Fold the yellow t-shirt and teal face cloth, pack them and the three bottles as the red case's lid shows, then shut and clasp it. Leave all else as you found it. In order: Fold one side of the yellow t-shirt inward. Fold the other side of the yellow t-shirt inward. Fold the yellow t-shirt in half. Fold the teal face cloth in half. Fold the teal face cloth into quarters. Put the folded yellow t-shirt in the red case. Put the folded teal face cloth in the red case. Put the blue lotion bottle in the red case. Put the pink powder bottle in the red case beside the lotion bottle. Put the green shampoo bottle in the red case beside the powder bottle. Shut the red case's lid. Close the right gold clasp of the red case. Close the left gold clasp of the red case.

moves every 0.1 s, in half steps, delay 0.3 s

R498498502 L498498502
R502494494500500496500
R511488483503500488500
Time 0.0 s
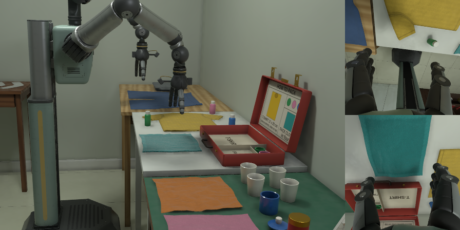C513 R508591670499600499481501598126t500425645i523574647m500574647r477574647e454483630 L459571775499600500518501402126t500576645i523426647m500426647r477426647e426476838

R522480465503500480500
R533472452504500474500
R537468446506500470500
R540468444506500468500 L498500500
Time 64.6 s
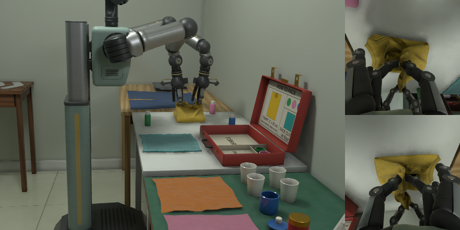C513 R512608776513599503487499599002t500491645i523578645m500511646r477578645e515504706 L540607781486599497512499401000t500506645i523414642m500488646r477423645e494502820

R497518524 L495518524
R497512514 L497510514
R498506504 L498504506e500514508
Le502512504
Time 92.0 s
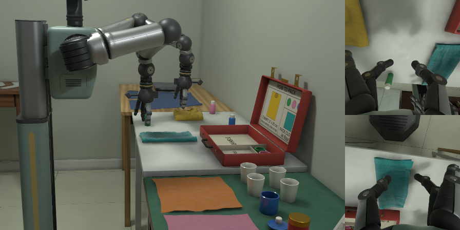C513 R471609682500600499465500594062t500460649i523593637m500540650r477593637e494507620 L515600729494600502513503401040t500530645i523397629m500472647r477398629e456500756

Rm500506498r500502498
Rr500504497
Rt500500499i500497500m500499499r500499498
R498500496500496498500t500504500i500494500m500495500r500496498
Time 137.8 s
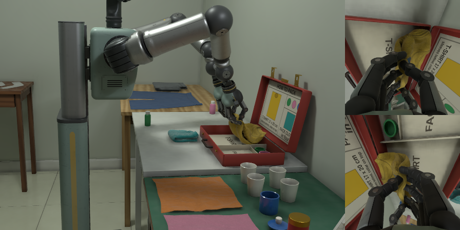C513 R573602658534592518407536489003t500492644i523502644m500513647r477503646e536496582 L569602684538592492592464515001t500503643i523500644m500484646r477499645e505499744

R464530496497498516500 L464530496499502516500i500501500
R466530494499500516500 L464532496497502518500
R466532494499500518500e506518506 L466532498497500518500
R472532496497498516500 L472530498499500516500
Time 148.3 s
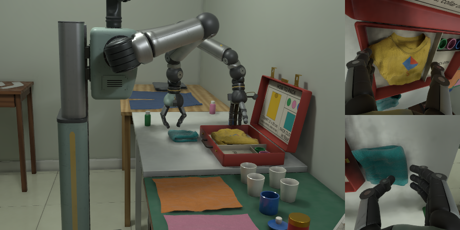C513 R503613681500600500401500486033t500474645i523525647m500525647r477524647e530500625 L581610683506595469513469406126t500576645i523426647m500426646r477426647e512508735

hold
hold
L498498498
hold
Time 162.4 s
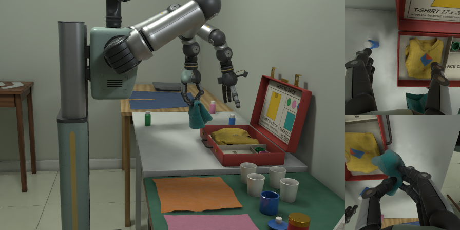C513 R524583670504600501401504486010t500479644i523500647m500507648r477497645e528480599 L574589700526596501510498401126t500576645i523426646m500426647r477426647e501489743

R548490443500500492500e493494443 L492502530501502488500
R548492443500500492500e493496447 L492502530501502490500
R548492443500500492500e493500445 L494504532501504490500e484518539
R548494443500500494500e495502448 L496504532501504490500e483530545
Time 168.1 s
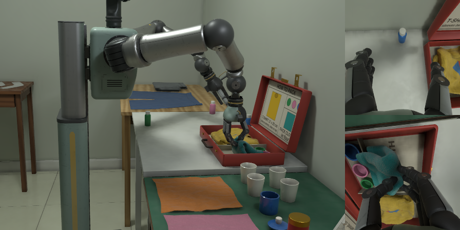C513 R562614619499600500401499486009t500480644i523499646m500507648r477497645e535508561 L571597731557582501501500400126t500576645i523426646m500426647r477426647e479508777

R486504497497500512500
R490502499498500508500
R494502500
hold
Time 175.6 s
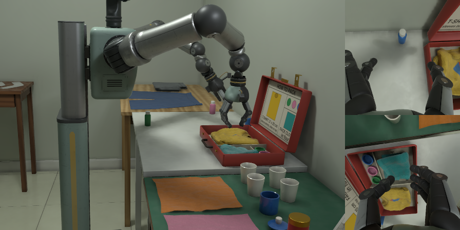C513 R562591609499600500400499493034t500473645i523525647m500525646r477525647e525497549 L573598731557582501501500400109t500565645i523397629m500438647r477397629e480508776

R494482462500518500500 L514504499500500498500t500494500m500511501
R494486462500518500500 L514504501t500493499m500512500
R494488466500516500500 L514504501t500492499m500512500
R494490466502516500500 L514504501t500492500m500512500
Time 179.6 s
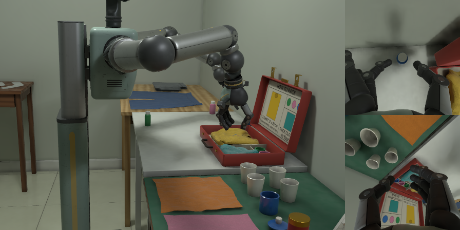C513 R556583572515596524417499556034t500473645i523525647m500525646r477525647e487519510 L597609732558581501501500400048t500534645i523397629m500468647r477402633e495516765

L502504502
Lr500496496
hold
hold
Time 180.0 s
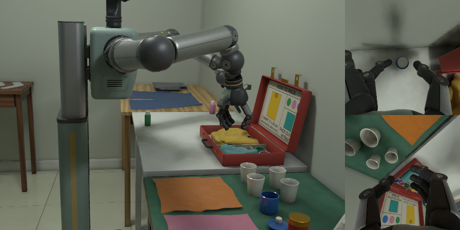C513 R556583572515596524417499556034t500473645i523525647m500525646r477525647e487519510 L600613732558581501501500400048t500534645i523397629m500468647r477402633e497519763

Lt500497500m500504500r500495496
Lt500495500m500505500
Lm500505500
Lt500495500m500505500r500497497
Lt500495500m500505500
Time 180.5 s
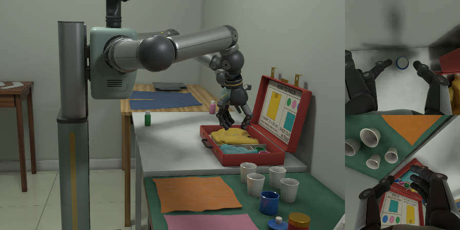C513 R556583572515596524417499556034t500473645i523525647m500525646r477525647e487519510 L600613732558581501501500400044t500532645i523397629m500471647r477400632e498519763

Lt500495500m500505500
Lt500495500m500505500
Lt500496500m500505500
Lt500496500m500505500
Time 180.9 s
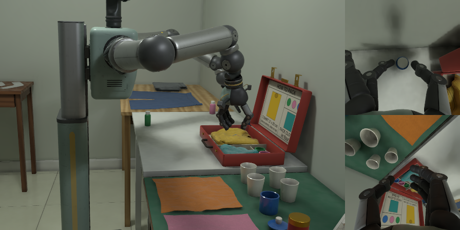C513 R556583572515596524417499556034t500473645i523525647m500525646r477525647e487519510 L600613732558581501501500400033t500527645i523397629m500476647r477400632e498519763

Lt500496500m500505500
Lt500496500m500505500
Lt500496500m500505500
Lt500499500m500502499
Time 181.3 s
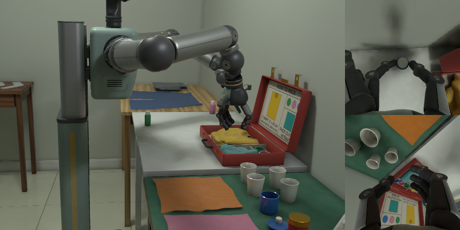C513 R556583572515596524417499556034t500473645i523525647m500525646r477525647e487519510 L600613732558581501501500400023t500523645i523397629m500482647r477401632e498519763

Lt500495498i500503502m500509496r500498498
Lt500491496i500506505m500516493r500501501
Lt500488495i500506505m500520491r500505504
Li500506505m500518492r500506505
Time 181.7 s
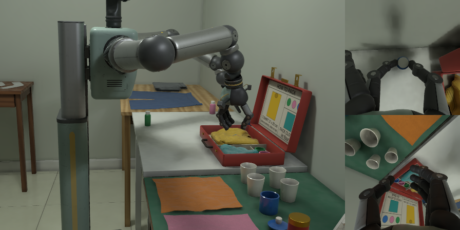C513 R556583572515596524417499556034t500473645i523525647m500525646r477525647e487519510 L600613732558581501501500400021t500521645i523397629m500483647r477401632e498519763

Lt500488496i500506505m500519492r500507505
Li500507505
Li500507504r500504503
Li500507504r500505503
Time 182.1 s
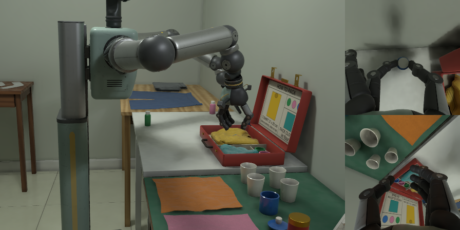C513 R556583572515596524417499556034t500473645i523525647m500525646r477525647e487519510 L600613732558581501501500400018t500520644i523404634m500485646r477406636e498519763

Li500507504
Li500507504r500502501
Li500507504r500503501
Li500506503r500503502
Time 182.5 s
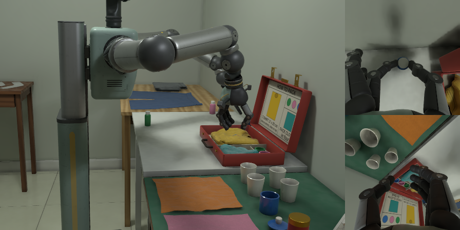C513 R556583572515596524417499556034t500473645i523525647m500525646r477525647e487519510 L600613732558581501501500400018t500520644i523413640m500485646r477413641e498519763

Li500505503r500504502
Lm500518493r500504502
hold
hold
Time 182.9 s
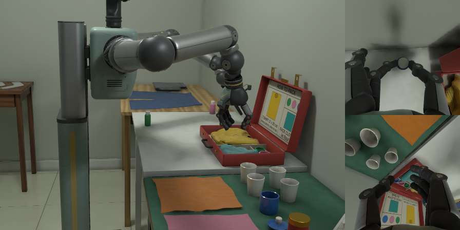C513 R556583572515596524417499556034t500473645i523525647m500525646r477525647e487519510 L600613732558581501501500400018t500520644i523419644m500485646r477415642e498519763

Lr500502501
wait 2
L496474502
L492450500e494470502
L484438499e486460507
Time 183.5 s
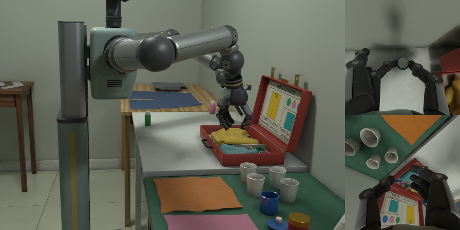C513 R556583572515596524417499556034t500473645i523525647m500525646r477525647e487519510 L600613732558581501501500400018t500520644i523422645m500485646r477420644e498519763

L478442499
L474446498
L472454496
L480470497
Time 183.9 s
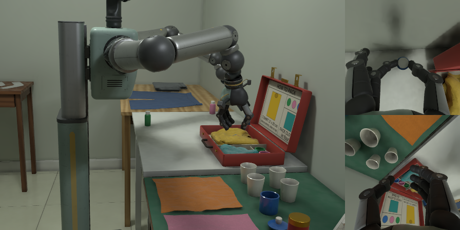C513 R556583572515596524417499556034t500473645i523525647m500525646r477525647e487519510 L598603732559581501501500400018t500520644i523422645m500485646r477420645e494512765

L492488500
hold
hold
hold
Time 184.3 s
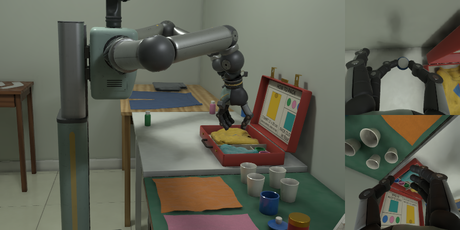C513 R556583572515596524417499556034t500473645i523525647m500525646r477525647e487519510 L594595731559581501501500400018t500520644i523422645m500485646r477420645e491508767

hold
L484496495498502498500
L473494486
L459488477500504500500
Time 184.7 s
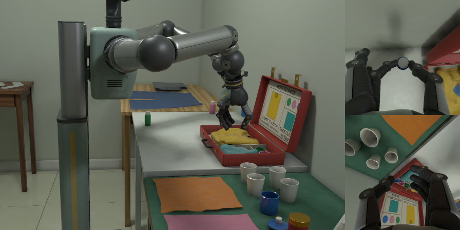C513 R556583572515596524417499556034t500473645i523525647m500525646r477525647e487519510 L594595731558581501501500400018t500520644i523422645m500485646r477420645e491508767

L452486469500506500500
L449488457500508500500
L449490445500510500500
L460490433500510500500
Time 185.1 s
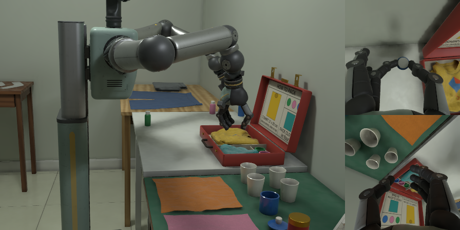C513 R556583572515596524417499556034t500473645i523525647m500525646r477525647e487519510 L588594727559581499498500400018t500520644i523422645m500485646r477420645e489508769

L472492428500510500500
L483496423500510500500e532486464
L487498421500510502500
L493496421500508502500
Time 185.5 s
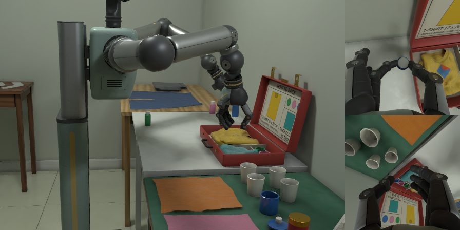C513 R556583572515596524417499556034t500473645i523525647m500525646r477525647e487519510 L578592712559581494491500400018t500520644i523422645m500485646r477420645e489505768

L495496424500508500500
L499496424500510500500
L503498422500510500500
L509498422498508500500
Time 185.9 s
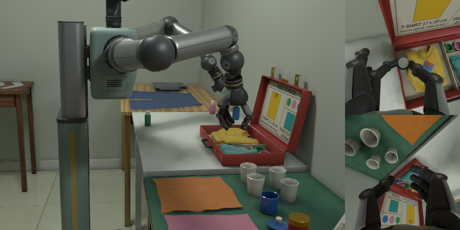C513 R556583571515596524417499556034t500473645i523525647m500525646r477525647e487519510 L577591695558581491484500401018t500520644i523422645m500485646r477420645e497503759

L511498425498508500500
L511500425500510498500
L513500423500510498500
L513500425500508500500e528502436
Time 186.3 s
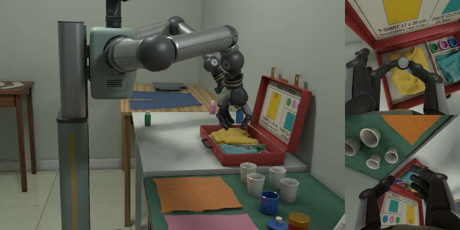C513 R556583571515596524417499556034t500473645i523525647m500525646r477525647e487519510 L579591680557581487478500402018t500520644i523422645m500485646r477420645e503503751

L513500427500508500500e524500437
L511500423498510498500
L511502425498510500500
L513504425500508500500
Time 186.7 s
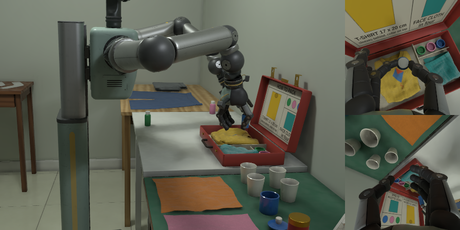C513 R556583572515596524417499556034t500473645i523525647m500525646r477525647e487519510 L583592660556581483471500404018t500520644i523422645m500485646r477420645e511503734

L515502425500508498500
L515504425500508498500
L517504427500508500500
L519506427498508500500
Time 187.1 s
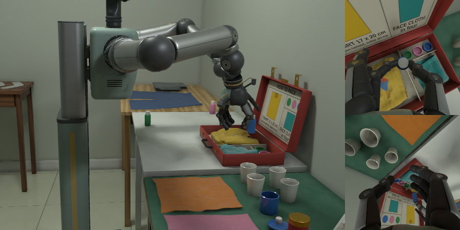C513 R556583572515596524417499556034t500473645i523525647m500525646r477525647e487519510 L586593645555581480465500406018t500520644i523422645m500485646r477420645e514505724

L520508429498508498500
L522512431500508500500
L524514431500506500500
L520522439500506498500
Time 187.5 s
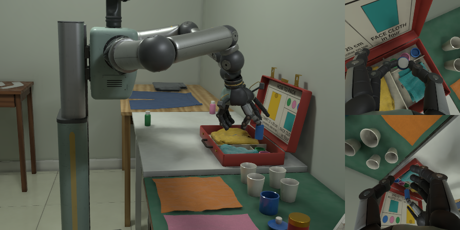C513 R556583571515596524417499556034t500473645i523525647m500525646r477525647e487519510 L591595629554581476460500409018t500520644i523422645m500485646r477420645e517509710

L515530451500506498500
L510530469
L505522482
L500512494
